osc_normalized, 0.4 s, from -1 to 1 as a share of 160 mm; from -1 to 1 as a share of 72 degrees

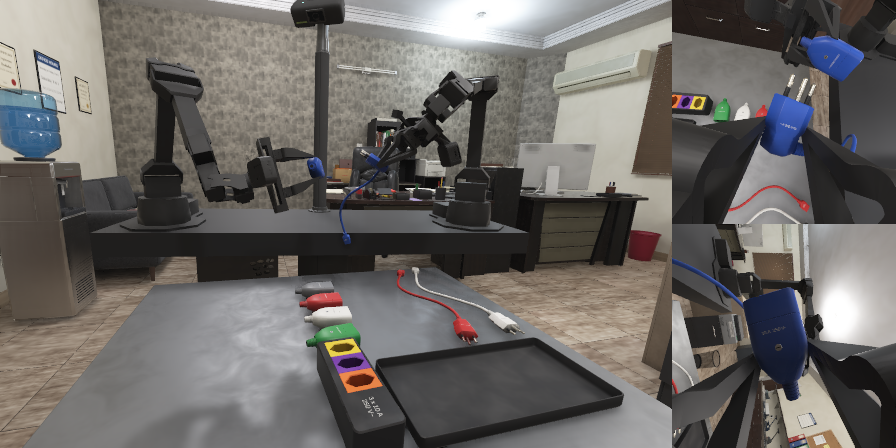R 328 -55 283, -25 94 22, -15 -26 96, 42. L 361 84 295, 0 -70 -71, -100 1 -1, 34. Camera 994 -90 296, -97 13 -20, 12 99 3

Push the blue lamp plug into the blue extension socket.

[0.005, -0.001, 0.033, 0.284, -0.356, -0.226, 0.02, -0.054, -0.046, -0.041, 0.049, 0.037, 0.015, 0.27]
